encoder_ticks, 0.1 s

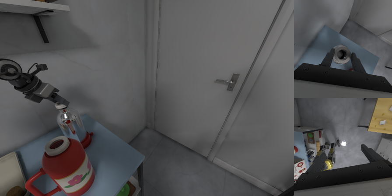R joints -7 129 33 82 -51 113 -165, 345 -397 529, 0 0 -100, 0 -100 0, 110. L joints 34 104 -36 100 -79 57 1, 423 520 288, 50 -1 -86, -3 -100 0, 51. Torso joints 468. Base. Head 16 31. Camera 126 25 564, 82 24 -52, 28 -96 0
1969,3511,2422,2986,1464,3338,168,110,2436,3229,1640,3190,1146,2695,2057,51,468,0,0,2048,2233,2401

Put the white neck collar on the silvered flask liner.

1969,3512,2422,2986,1464,3338,168,110,2427,3229,1616,3196,1133,2662,2061,48,468,0,0,2048,2232,2401
